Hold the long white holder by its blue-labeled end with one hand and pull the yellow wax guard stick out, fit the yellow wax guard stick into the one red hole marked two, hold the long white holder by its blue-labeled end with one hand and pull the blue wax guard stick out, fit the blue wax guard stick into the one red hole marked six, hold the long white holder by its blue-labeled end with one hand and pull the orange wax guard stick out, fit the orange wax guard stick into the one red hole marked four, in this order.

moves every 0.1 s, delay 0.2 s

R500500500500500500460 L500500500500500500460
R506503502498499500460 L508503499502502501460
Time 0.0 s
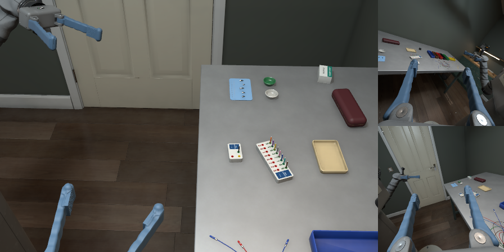C545 R470621332521507598598506479124e398675271 L431626451579507439443470424124e324669451

R514508506495497499460 L520508497506504501460
R526515510492494499460 L537514494510506502500
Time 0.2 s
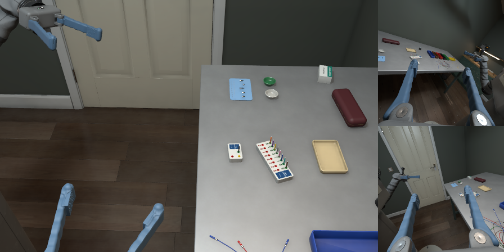C545 R471621332520508598598506479105e398675271 L432626450578508438442470424124e324669451

R536520514490493499470 L552520492513508503500
R543524517488492499500e548482480 L562523490515509504460
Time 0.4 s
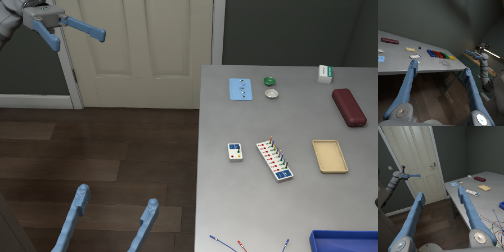C545 R474623333518511598598505481084e402674269 L436628450576510436440473425113e327669457

R547526518488492498500 L567526490516509504475
R548527519487492498500 L568527489516509504500e564487558
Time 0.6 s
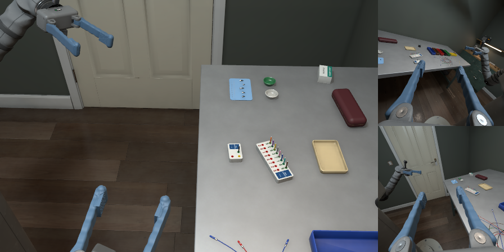C545 R480626336513516598599503486084e409671265 L445631448572516433437477426084e334668467

R548528518487492498500 L569527489516509504500e568484552
R548528519487493498500 L569527490516509504500e572481545
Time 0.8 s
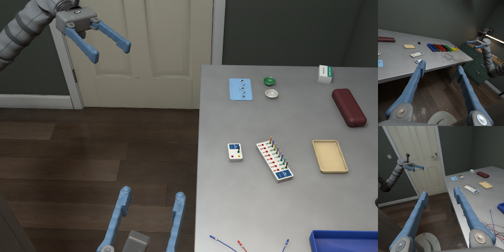C545 R488631339509522597600501491062e418668263 L456635447568524431433482428083e344666477

R548528519487493498500 L569528490517509504500e574479539
R548528519487493498500 L569528490517509504500e576478530
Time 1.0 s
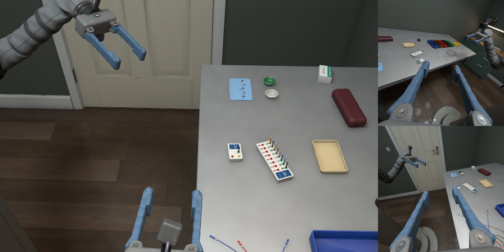C545 R497636343503530595600499497062e426664261 L470641444562533429428487431062e355664485

R548528519487493498500 L569528490517509504500e578477522
R548529519487492498500 L569528490516509503500e578477513
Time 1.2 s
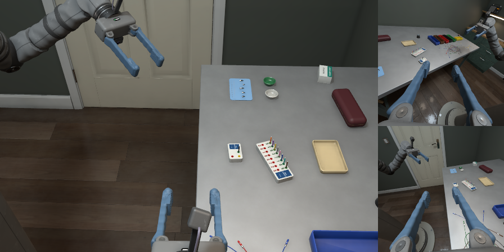C545 R503639346500535594600499500062e435660262 L478644443559538429426490434062e367660490

R547529519487492498500 L568528490516509503500e578477505
R547529520487492498500 L568528489516509503500e578476497
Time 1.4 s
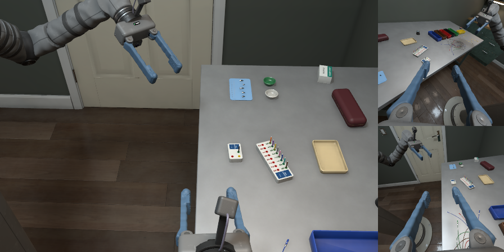C545 R512645350495543590600498507062e443656263 L491650441553547429422495438062e379657493

R546529520487493498500 L568528488516510503500e578475490
R545530521487493498500 L568529488517510503500e578473484
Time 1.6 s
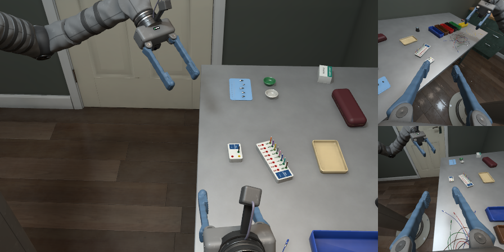C545 R519650353491549587599498512062e452651266 L502654440548554431418499442062e392653493

R544531522487493498500 L568529487517510503500
R544532523487492498500 L567530487517509503500
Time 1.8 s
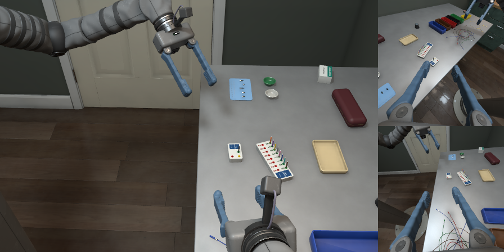C545 R525653355489553584599498515062e459646271 L510658438544559432416501446062e404649491

R543532524487492498500 L566531486516509504500
R539532524487492498500 L562531486516509503500
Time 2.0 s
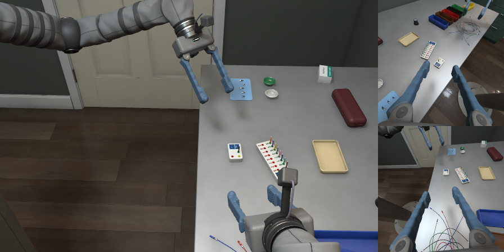C545 R531658359485559579598498520062e466641276 L521663437539566435413504451062e416644488

R534531523487492497500 L557530485516510503500
R526527520488493497500 L546527486516509503500
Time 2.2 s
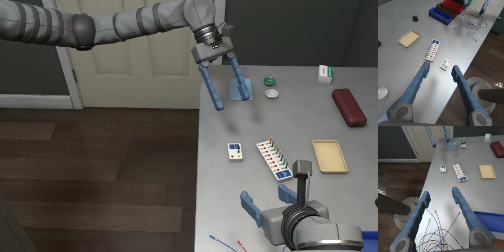C545 R538664363482564575597499524062e473636284 L531668435534572439410505456062e428638482

R519522517489494497500 L536523488514508502500
R512516512492496498500 L524517491511505501500
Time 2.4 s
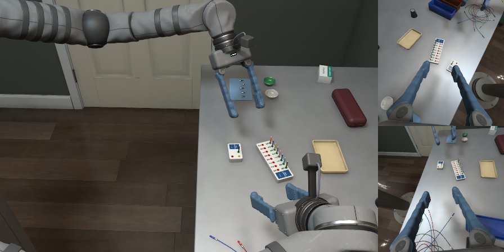C545 R543668366479569569596499529062e478631292 L539673432529577443408507462062e438632475

hold
R503504503497499499500
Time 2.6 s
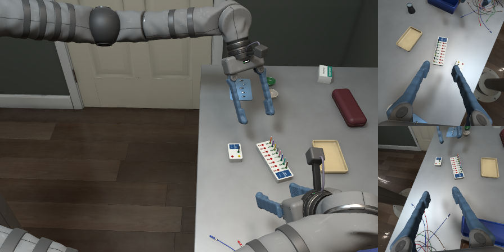C545 R545671368478572565595500532062e480627297 L544676431526581447406508466062e444627469

hold
hold
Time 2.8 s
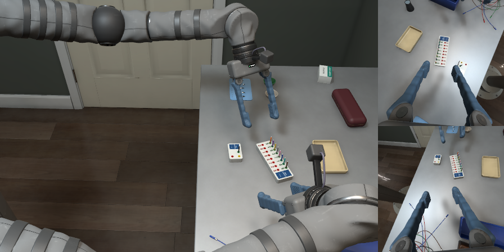C545 R545672369478574564595500532062e481626299 L545677430525582449406509467062e445626467

hold
hold
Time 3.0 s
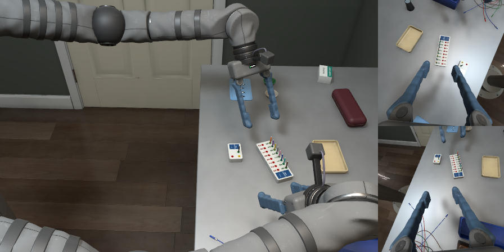C545 R546672369478574563594500533062e481626299 L545677430526582450406509467062e445626467

hold
L503511493500501500500
L506522486
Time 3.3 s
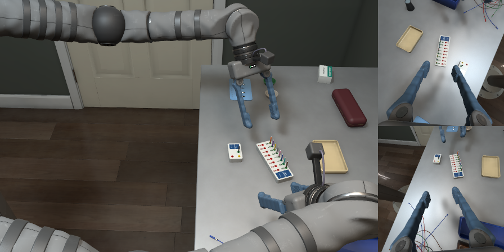C545 R546672369478574563594500533062e481626299 L545677430526582450406509467062e445626467

L509533479
L510537477500501500500
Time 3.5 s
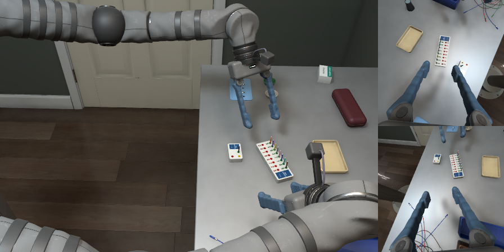C545 R546672369478574563595500533062e481626299 L546678429525582449406509467062e446627465

L510535478
L508529482500501500500
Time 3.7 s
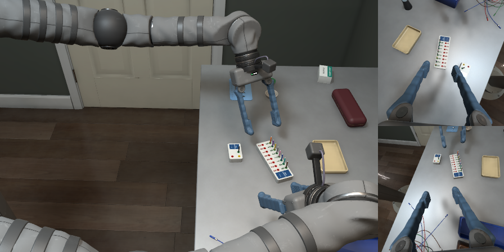C545 R546672369478574563595500533062e481626299 L547684426525582449406509468062e448627460

L506519488
hold
